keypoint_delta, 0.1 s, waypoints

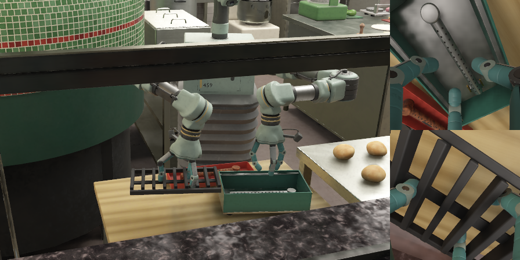R -34 738 1341, -20 98 -2, 98 20 8, 78, tips 0 -54 146, 32 29 145, -33 29 145. L 253 735 1432, 3 99 -11, 8 -11 -99, 47, tips 0 32 146, 27 -16 146, -27 -16 147. Base. Camera 862, 1 39 92, 100 -2 0

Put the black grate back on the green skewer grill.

R516496505512503502483498499t500537492i468471483m534471483 L593452534501497462496504543t500521500i517490500m483490500 B500500500
